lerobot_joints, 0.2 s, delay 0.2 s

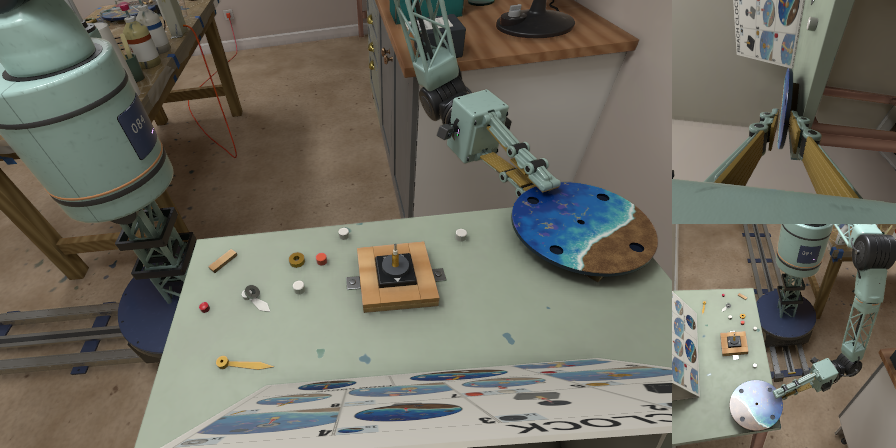R joints 1 79 83 -105 82 73, 956 -332 33, 28 -96 -5, -1 5 -100, 22. Torso joints 231. Camera 631 -841 493, -5 71 -70, 99 -3 -11
{"j1.pos": 0.6, "j2.pos": 79.4, "j3.pos": 83.0, "j4.pos": -105.1, "j5.pos": 82.2, "j6.pos": 73.1, "grip.pos": 12, "t1.pos": 230.9}

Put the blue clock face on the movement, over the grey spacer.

{"j1.pos": 0.7, "j2.pos": 80.4, "j3.pos": 82.3, "j4.pos": -106.3, "j5.pos": 84.5, "j6.pos": 73.5, "grip.pos": 12, "t1.pos": 230.8}
